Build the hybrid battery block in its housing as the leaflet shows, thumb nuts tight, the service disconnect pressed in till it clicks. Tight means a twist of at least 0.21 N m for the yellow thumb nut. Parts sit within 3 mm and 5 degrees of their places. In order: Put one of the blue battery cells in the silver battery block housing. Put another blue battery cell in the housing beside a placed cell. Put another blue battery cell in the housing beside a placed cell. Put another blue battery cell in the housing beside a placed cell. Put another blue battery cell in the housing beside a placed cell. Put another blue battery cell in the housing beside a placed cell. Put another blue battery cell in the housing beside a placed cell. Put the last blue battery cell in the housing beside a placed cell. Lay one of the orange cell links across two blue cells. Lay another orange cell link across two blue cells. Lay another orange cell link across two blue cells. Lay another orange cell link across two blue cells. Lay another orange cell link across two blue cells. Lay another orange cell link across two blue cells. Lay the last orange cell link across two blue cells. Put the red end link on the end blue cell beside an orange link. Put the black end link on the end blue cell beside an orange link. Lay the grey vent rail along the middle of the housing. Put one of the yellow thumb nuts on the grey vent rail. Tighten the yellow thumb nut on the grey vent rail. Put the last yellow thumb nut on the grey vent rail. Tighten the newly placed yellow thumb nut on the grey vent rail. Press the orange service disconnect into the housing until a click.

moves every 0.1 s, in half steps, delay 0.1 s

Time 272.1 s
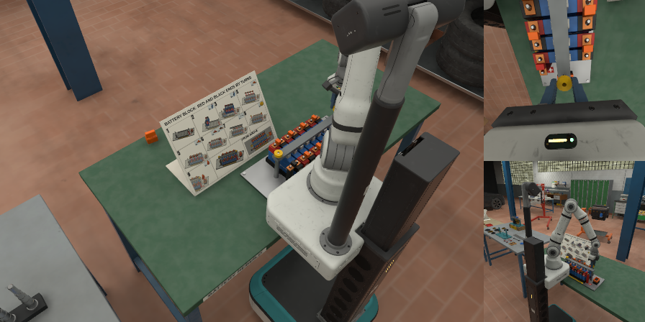C550 R590740515500600500435500576029e579606461

R502512500
R500512500
R500512500
R500512500
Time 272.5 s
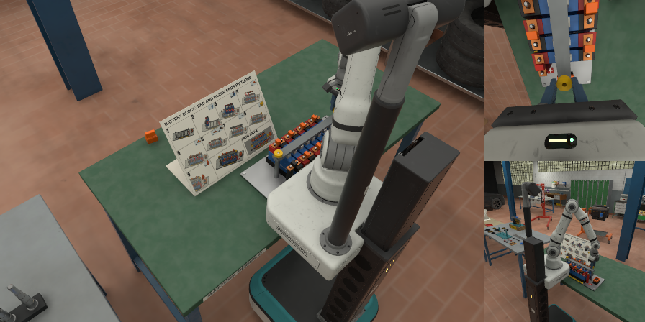C550 R590743515500600500435500576029e580607464

R500512500
R500512500
R500512500
R500512500
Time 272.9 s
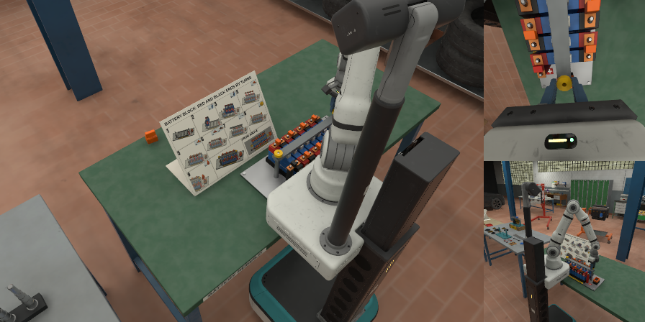C550 R590745515500600500435500576029e580608466

hold
R500504498
hold
hold
R500504498500534500500
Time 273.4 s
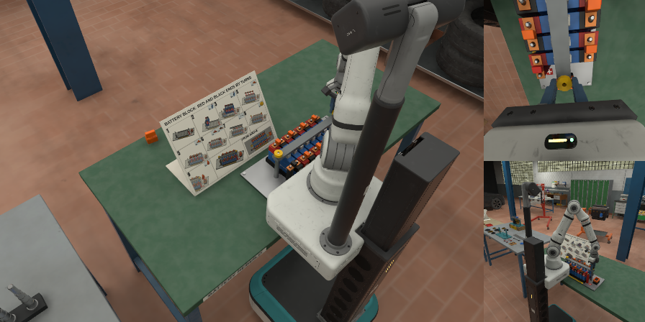C550 R590746515500600500435500576029e580608467

R500502498500572500500
R500502498500600500500
R500500498500612500500
R500500498500620500500
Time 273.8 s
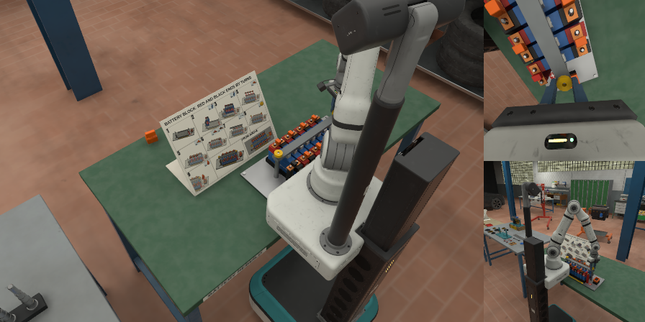C550 R590746515500600500470500595029e580608467

R500500500500622500500
R500500500500620500500
R500500500500620500500
R500500500500620500500
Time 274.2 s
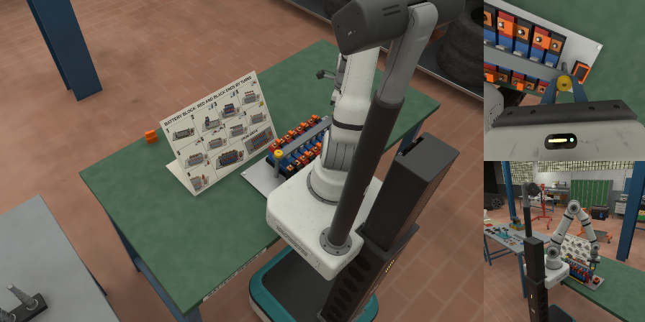C550 R590746515500600500550500587029e580608467

R500500500500620500500
R500500500500620500500
R500500500500620500500
R500500500500620500500
